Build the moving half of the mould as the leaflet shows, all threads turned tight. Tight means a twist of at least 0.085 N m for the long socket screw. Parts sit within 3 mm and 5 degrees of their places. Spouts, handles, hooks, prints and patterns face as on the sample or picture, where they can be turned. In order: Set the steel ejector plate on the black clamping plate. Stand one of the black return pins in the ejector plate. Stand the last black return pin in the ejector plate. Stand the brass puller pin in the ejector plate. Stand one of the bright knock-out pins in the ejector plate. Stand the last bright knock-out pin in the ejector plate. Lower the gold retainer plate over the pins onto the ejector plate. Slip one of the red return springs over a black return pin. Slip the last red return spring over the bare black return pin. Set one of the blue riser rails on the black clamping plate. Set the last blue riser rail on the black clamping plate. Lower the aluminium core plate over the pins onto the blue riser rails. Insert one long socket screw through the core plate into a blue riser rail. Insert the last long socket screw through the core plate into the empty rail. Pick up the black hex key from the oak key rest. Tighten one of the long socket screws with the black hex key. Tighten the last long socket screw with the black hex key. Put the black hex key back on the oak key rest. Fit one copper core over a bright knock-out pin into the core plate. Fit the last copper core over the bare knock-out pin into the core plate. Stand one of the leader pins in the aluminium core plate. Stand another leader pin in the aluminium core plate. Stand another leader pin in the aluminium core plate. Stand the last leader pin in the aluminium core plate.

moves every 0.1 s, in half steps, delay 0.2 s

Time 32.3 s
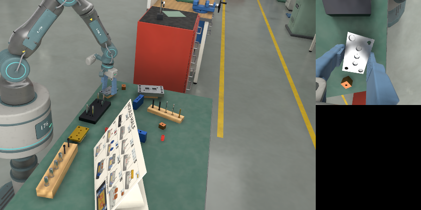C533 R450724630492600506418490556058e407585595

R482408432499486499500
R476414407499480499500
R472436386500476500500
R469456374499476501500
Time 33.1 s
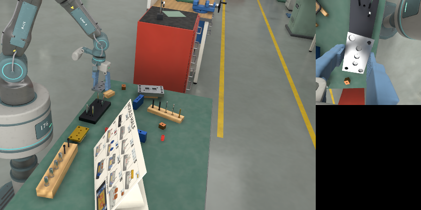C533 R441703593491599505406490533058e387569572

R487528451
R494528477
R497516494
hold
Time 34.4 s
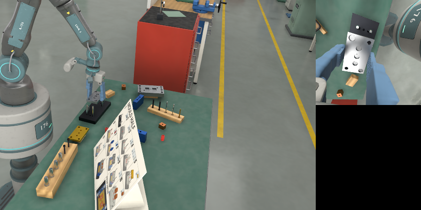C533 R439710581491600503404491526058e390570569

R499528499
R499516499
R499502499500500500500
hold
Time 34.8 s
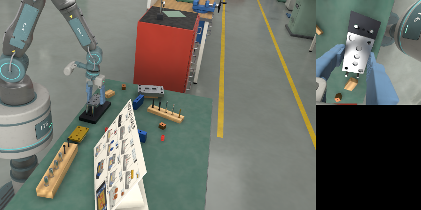C533 R438717581491600503404491526058e396572570

hold
R499496499499500499500
hold
hold
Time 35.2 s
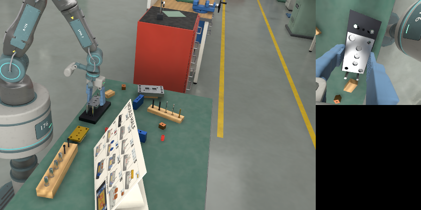C533 R438717581490600503404490526058e396572570

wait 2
R496498499
R496500499500500497500
R497502500
R499504499
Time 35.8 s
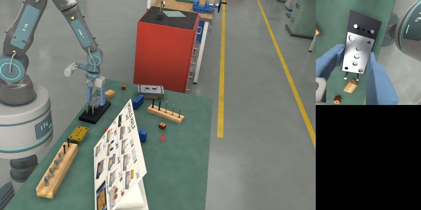C533 R438717581491600502404490527058e396573570

R499506499
R499506499
R499506499
R499506499
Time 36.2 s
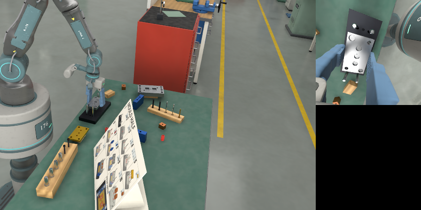C533 R438719581491600502404491527058e398573570

R499506499
R499506499
R497506500
R497506500
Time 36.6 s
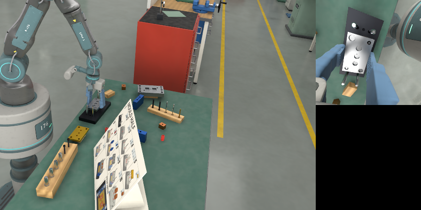C533 R438722581491600502404491527058e400574571

R499506499
R499506499
R499506499
R499506499
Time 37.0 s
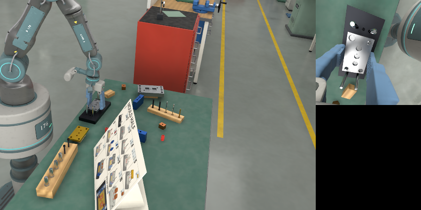C533 R438724581491600502404491527058e402576571

R499506499
R497506497
R497504500
R497500500
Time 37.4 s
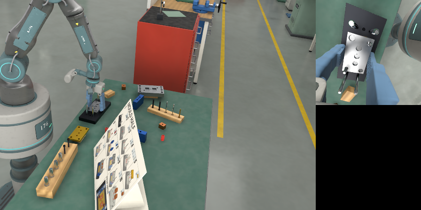C533 R438726581491600502404491527058e405577572

R499494499
hold
hold
hold
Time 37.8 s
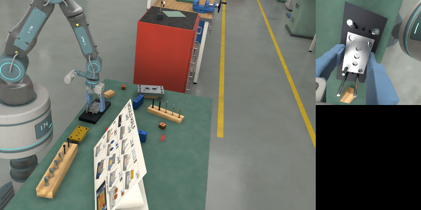C533 R438727581491600502404491527058e405577572

hold
hold
R497496500500500500510
R497496500500500500506
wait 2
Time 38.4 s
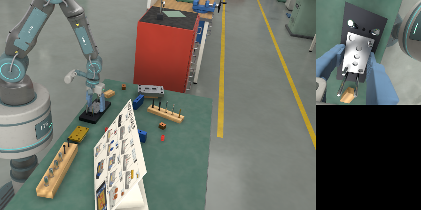C533 R438727582491600502404491527068e405577572

hold
hold
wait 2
R499484499
R499468499
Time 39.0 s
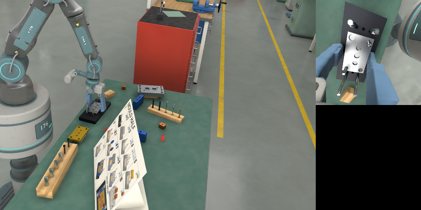C533 R438727582491600502404491527064e405577572

R511448500500504500500
R533444504501510499460
R574456508500522497460
R608476513499530496460
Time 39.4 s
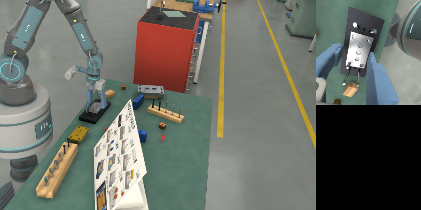C533 R441718582491600503405491529061e398574570

R633488515497538497479
R640490517499540496500
R643488517497542494500
R643486517497540494500
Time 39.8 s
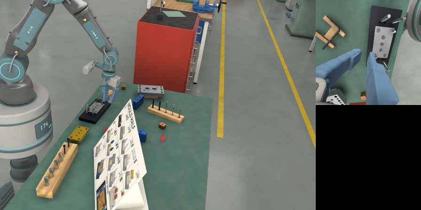C533 R466715585494600503415493552019e409579571

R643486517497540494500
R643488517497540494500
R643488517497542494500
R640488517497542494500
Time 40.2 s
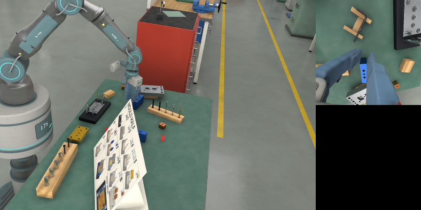C533 R495712589497600502433496574019e423591574

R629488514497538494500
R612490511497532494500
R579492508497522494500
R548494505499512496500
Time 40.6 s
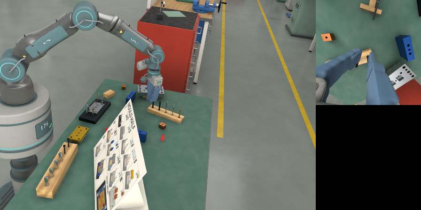C533 R522710592499600501455499589019e437607576

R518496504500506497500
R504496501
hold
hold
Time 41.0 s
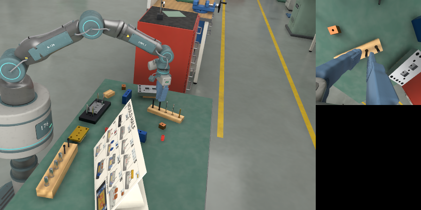C533 R528710593500600500460500592019e440613577

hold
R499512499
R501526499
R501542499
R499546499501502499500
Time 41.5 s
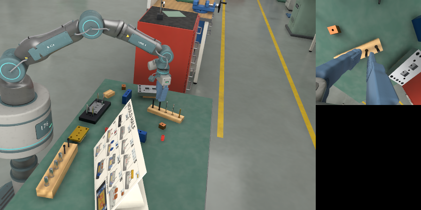C533 R528711593500600500460500592019e441614577

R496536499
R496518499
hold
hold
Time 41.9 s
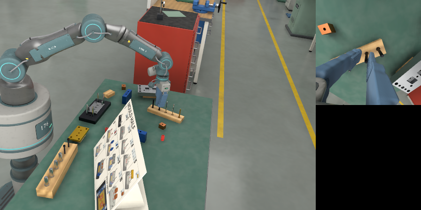C533 R529720593500600500461500592019e443617577

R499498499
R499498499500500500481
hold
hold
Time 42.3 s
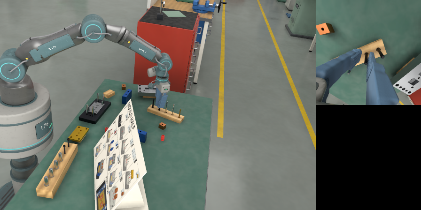C533 R529720593500600500461500592019e443617577

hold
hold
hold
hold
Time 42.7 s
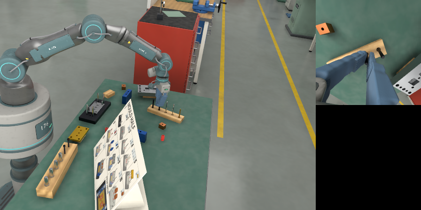C533 R529720593500600500461500592006e443617577

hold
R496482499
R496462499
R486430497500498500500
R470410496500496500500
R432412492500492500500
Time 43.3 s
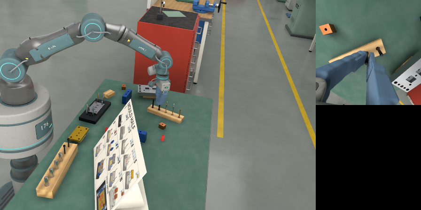C533 R528714593500600500461500592006e441613577

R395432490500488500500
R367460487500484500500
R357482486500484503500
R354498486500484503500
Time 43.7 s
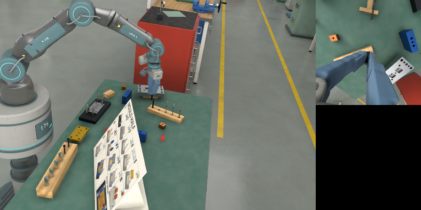C533 R510701591502600500454500589006e425593575

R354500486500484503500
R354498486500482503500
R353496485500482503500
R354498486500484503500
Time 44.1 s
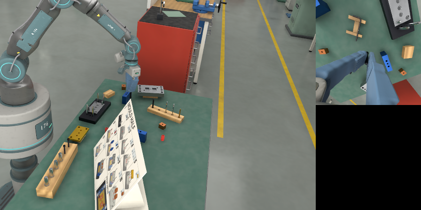C533 R481701588501600501444500583006e407578572

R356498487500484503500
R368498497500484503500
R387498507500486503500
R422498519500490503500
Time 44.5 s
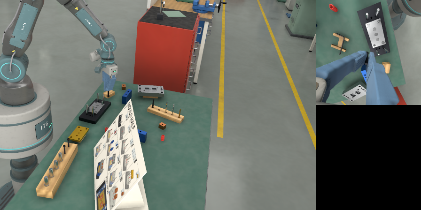C533 R453701586501600501434500575006e388569570

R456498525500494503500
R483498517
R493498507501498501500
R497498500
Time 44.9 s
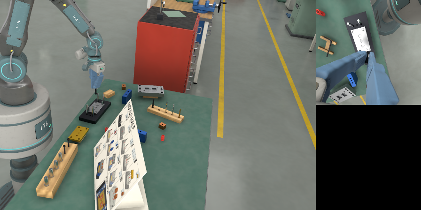C533 R442701590500600500431500572006e381567570

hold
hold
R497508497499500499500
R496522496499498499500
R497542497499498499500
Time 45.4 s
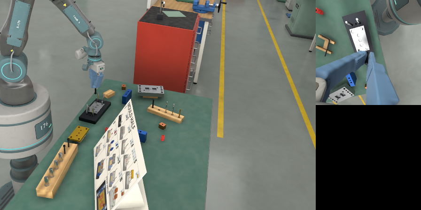C533 R442701591500600501430499572006e382567570

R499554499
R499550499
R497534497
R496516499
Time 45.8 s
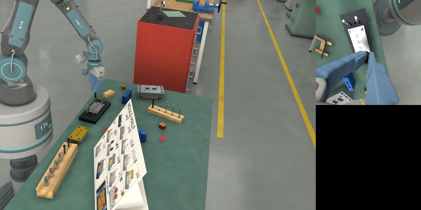C533 R442710590500600500430500571006e390570573

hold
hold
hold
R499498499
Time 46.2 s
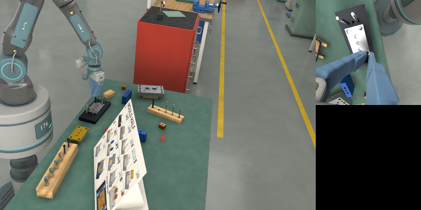C533 R442714590500600500430500571006e392571574

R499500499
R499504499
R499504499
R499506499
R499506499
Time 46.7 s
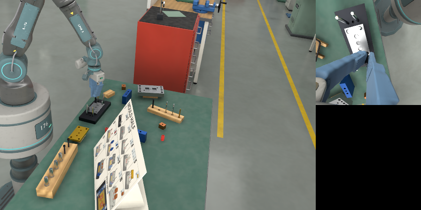C533 R442715590500600500430500571006e393571574

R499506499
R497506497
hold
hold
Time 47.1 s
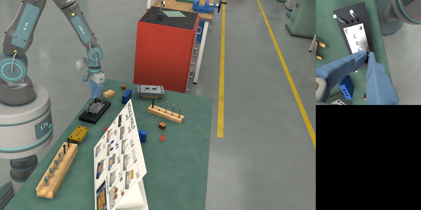C533 R442716590500600500430500571006e394572574

R496500499500500500510
R496500499500500500508
hold
R499498499
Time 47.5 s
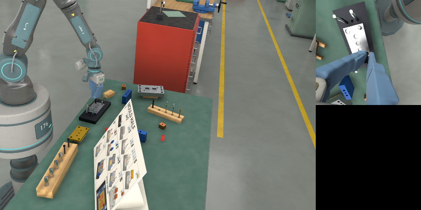C533 R442717590500600500430500571016e394572574

hold
hold
R497484500
R497468500
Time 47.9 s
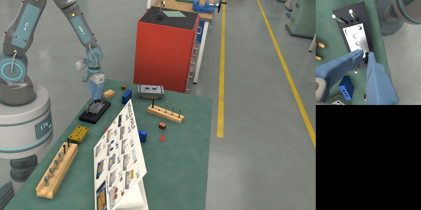C533 R442717590500600500430500571014e394572574

R500442500
R511426500500498500505
R540438502500496500500
R571464505500492500500
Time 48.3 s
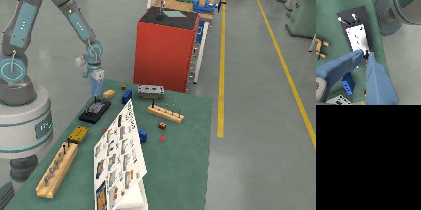C533 R443707590501600500429500571014e386569572

R605494507500488500500
R625506510500486500500
R632514511500484500500
R634514511499484499500
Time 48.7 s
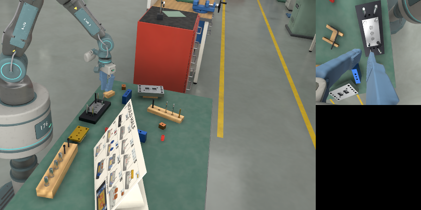C533 R462703592500600500424500565019e397573573

R633514510500484497500
R633512510500484497500
R633512510500484497500
R632512511500484497500
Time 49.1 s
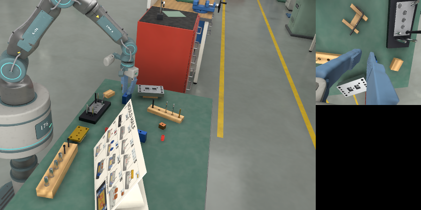C533 R489706594499600500417500556019e416585576

R620512509500486497500
R603510506501488499500
R574506505501490496500
R544502504501494496500
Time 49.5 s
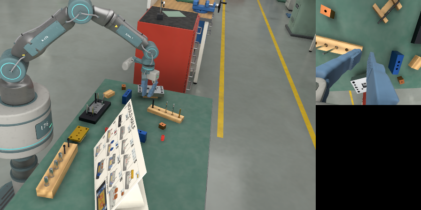C533 R514709597499600500412499548019e432601578

R518498501
hold
hold
hold
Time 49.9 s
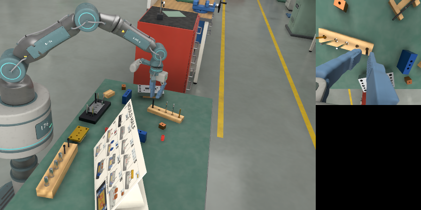C533 R520710597500600500411500545019e435606579

R497510500
R499526501
R497542500
R497548500
R496536499
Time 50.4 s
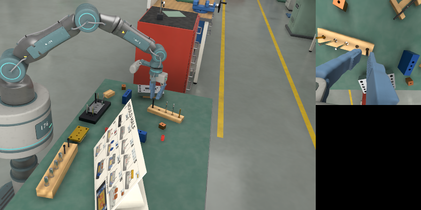C533 R520713597501600500411500546019e437608579

R499520499
hold
hold
hold
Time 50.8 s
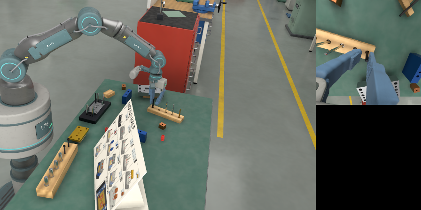C533 R520720597501600500411500546019e438610580

R497496500500500500481
hold
hold
hold
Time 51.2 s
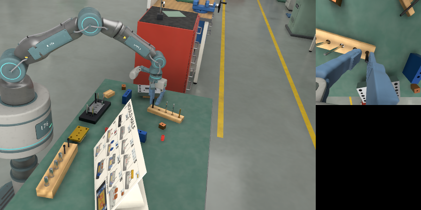C533 R520720597501600500411500546007e438610580

hold
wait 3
R497484497
R494468497
R484446493
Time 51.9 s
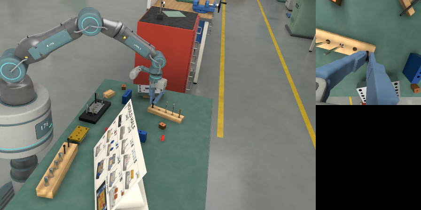C533 R520720597500600500411500546006e438610580

R466434486
R432438472
R401454462500498500500
R379468455
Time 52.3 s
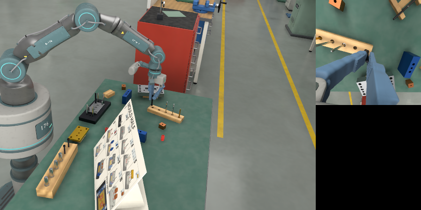C533 R516710596501600500411501545006e431600577

R375472453
R375474450
R375472450499498504500
R374472452
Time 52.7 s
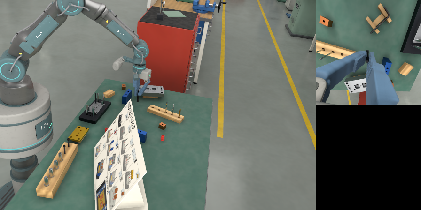C533 R493704587502600500411502545006e414583572

R375472453500498503500
R376472452
R381474453500498503500
R393478460
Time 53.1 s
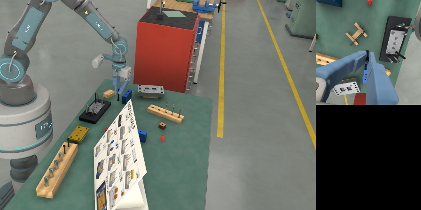C533 R468699578501600500410501543006e394571567

R413484468
R445498479
R473512488
R491512494
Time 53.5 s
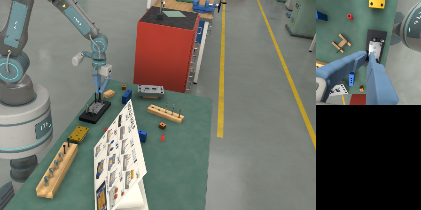C533 R449696570501600501410500543006e379566564

hold
hold
hold
R497498500
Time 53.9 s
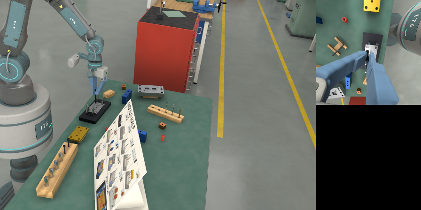C533 R447698569500600500410500543006e380566563

R497500500
hold
hold
R499498501
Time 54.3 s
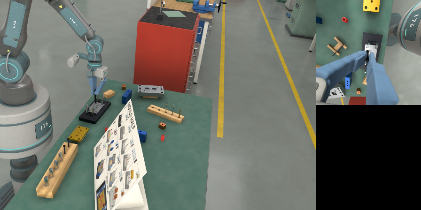C533 R447698569500600500410500543006e380566563

hold
R497498500
R497500500
R499510499
R500526500
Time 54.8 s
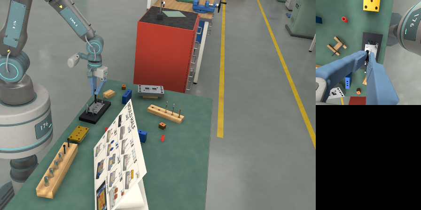C533 R447698569500600500410500543006e380566564

R500552500
R500568500
R500562500
R497542500
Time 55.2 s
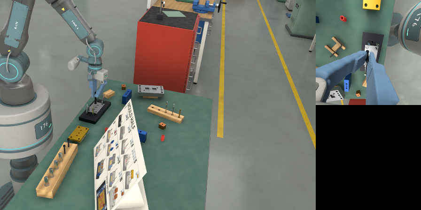C533 R447706569499600500410499543006e389569564

R497518500
R497504500
hold
hold
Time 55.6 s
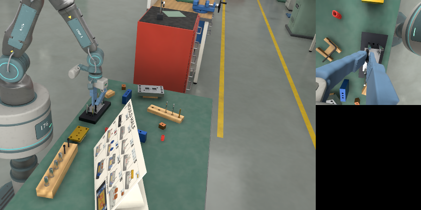C533 R447713570500600500410500543006e394571565

R499498499
R499500499
R499504499
R497504500
R497506500
R497506500
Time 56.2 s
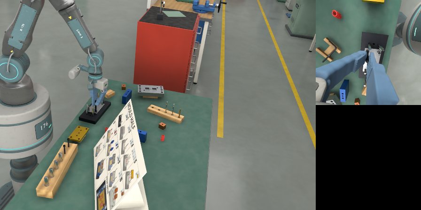C533 R447714569500600500410500543006e395571565

R499506499
R499506499
hold
R497502500
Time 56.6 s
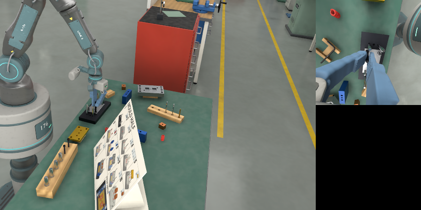C533 R447716569500600500410500543006e396572565

hold
R499498499
R497498500
hold
R497498500
